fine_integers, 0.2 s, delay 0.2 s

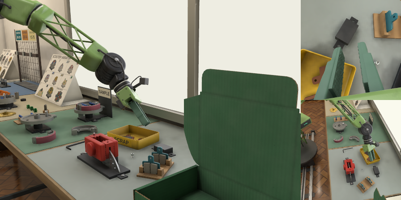R 1120 76 88, 58 -30 -75, -4 -94 34, 24. Base. Camera 1286 -922 395, -15 97 -21, 99 15 -2
112033,7628,8779,26565,951,8656,2400,0,0,0

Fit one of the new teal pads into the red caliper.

116495,-1001,8623,28141,-1948,9245,2400,-6,-6,-1
